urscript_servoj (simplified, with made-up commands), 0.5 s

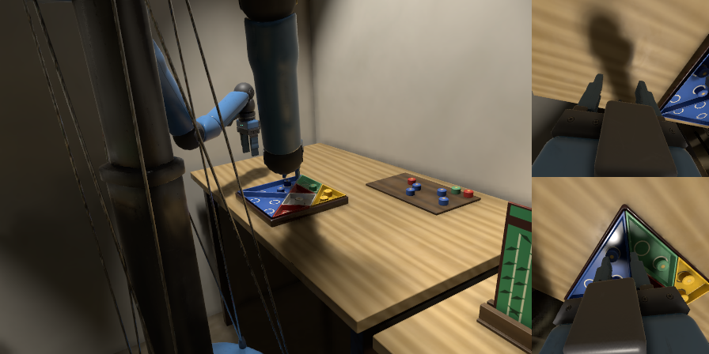R joints -30 10 95 -2 -96 13, 478 5 60, 16 5 -99, 29 -96 0, 35. L joints 0 19 93 0 -112 -26, 541 219 109, 0 0 -100, -43 -90 0, 60. Torso joints 716. Base. Camera -586 -640 485, 77 55 -33, 55 -83 -9
right: servoj([-0.5214, 0.1832, 1.6616, -0.0325, -1.6803, 0.2190])
right: rq_move(160)
left: servoj([0.0064, 0.3286, 1.6217, -0.0005, -1.9476, -0.4460])
left: rq_move(92)
set_torso([0.716])
set_base([0.000, 0.000, 0.0000])

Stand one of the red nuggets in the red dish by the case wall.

right: servoj([-0.2037, 0.2360, 1.6165, 0.0374, -1.7437, -0.3114])
set_base([0.000, 0.000, -0.0001])
